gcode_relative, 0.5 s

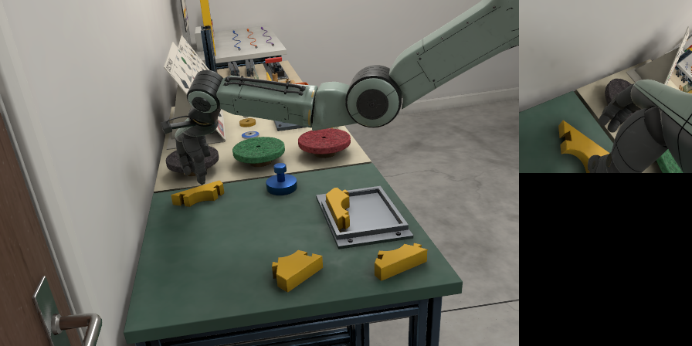R 862 -57 75, 0 0 -100, 70 -71 0, 49, tips 19 22 148, 30 90 150, 9 90 150, -13 49 79. Base. Camera 328 926 582, 31 -85 -43, -95 -30 -10

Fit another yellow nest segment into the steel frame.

G91 G1 X2.9 Y5.1 Z-14.5 A0.0 B0.0 C-0.7 S39.4
M100 (thumb) -0.1 5.0 0.0
M100 (index) 0.0 -5.3 0.0
M100 (middle) -0.6 -5.3 0.0
